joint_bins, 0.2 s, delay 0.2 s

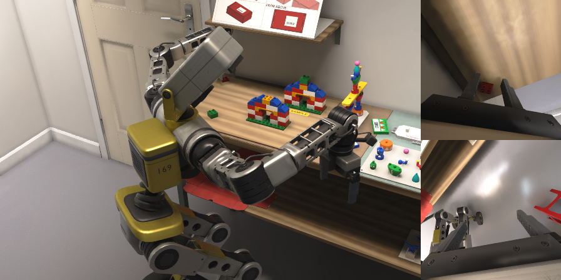R joints 25 118 -10 108 120 -98 11, 291 -447 159, 0 0 -100, 0 -100 0, 110. L joints 103 70 -94 72 -88 99 -96, 454 502 52, 0 -1 -100, -99 14 0, 46. Torso joints 214. Base. Camera -455 -1324 1074, 34 76 -55, 89 -45 -8

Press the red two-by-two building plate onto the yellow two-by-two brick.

128 128 128 128 128 128 128 255 127 125 128 118 127 128 120 106 128 128 128 128
